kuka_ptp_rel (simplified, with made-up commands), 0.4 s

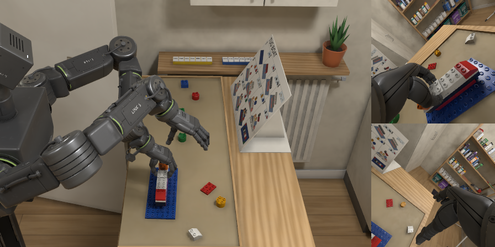R joints 131 19 -110 95 92 -71 75, 537 -10 331, 0 0 -100, 100 0 0, 81, tips 13 -10 103, 18 89 104, 3 90 105, -11 90 102, -24 88 86. L joints 100 42 -117 129 43 -71 99, 461 112 82, 0 0 -100, -100 2 0, 27, tips 13 -19 104, 20 -58 105, 5 -58 105, -9 -35 47, -18 -35 43. Torso joints 725. Base. Camera 529 -952 1172, 0 77 -64, 100 1 1

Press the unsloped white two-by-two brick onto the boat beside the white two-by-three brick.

R: PTP_REL {A1 -0.08, A2 -0.06, A3 -0.01, A4 -0.17, A5 0.01, A6 0.02, A7 -0.12}
L: PTP_REL {A1 -0.82, A2 -0.29, A3 -0.23, A4 -0.47, A5 -0.87, A6 0.20, A7 0.31}
L: GRIP(11.8)
L: SET_thumb({thumb_x 0.4, thumb_y -9.7, thumb_z -4.4})
L: SET_index({index_x 0.3, index_y 4.2, index_z -1.4})
L: SET_middle({middle_x -0.6, middle_y 4.3, middle_z -1.8})
